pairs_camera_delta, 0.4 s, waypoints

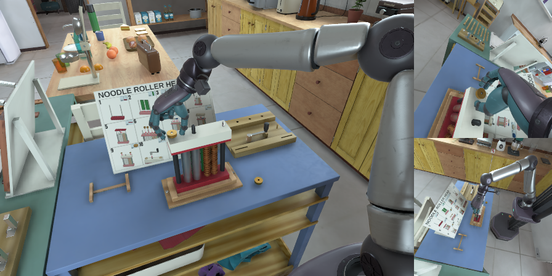R -97 -16 677, 5 78 62, -99 11 -6, 37, tips 15 21 124, 24 73 126, 6 73 125, -10 40 66, -22 39 59. Base. Camera 645, -3 -79 -61

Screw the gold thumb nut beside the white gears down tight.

position x=+0 y=-2 z=-1 rotation rx=-2.7 ry=-44.6 rz=-33.7 thumb thumb_x=+0 thumb_y=-1 thumb_z=+0 index index_x=+0 index_y=+0 index_z=+0 middle middle_x=+0 middle_y=+0 middle_z=+0 ring ring_x=+0 ring_y=+0 ring_z=+0 little little_x=+0 little_y=+0 little_z=+0 | base forward=+0 left=+0 turn_left=+0.0
